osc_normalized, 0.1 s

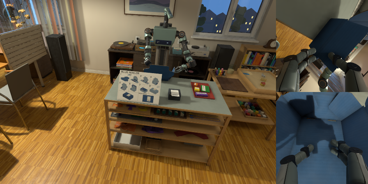R 624 -3 822, 3 66 -75, 99 9 11, 44, tips 0 -31 146, 12 30 147, -12 30 146. L 560 198 891, 20 -87 -45, 59 -26 76, 32, tips 0 25 146, 12 -24 146, -12 -24 146. Base. Camera 2497 37 1754, -83 -13 -54, -18 98 3

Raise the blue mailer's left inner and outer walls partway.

[0.000, 0.000, 0.000, 0.000, 0.000, 0.000, 0.26, 0.000, 0.000, 0.000, 0.000, 0.000, 0.000, 0.000, 0.000, 0.000, 0.011, -0.032, 0.008, 0.031, -0.077, -0.067, 0.47, 0.000, 0.000, 0.000, 0.000, 0.000, 0.000, 0.000, 0.000, 0.000, 0.000, 0.000, 0.000]
